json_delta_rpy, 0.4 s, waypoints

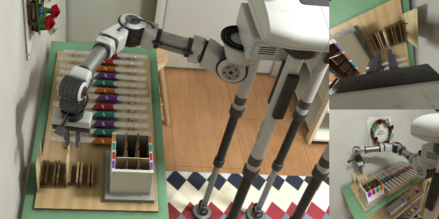R 754 238 180, -1 -1 -100, 99 -11 -1, 20. Base. Camera 688 1304 1366, -13 -71 -69, -99 6 13

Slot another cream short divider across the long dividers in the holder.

{"arm": {"position": {"x": 13.7, "y": -2.5, "z": -1.4}, "rotation": {"roll": 0.1, "pitch": -0.1, "yaw": 6.0}}, "base": {"forward": -0.2, "left": -0.1, "turn_left": 0.0}}
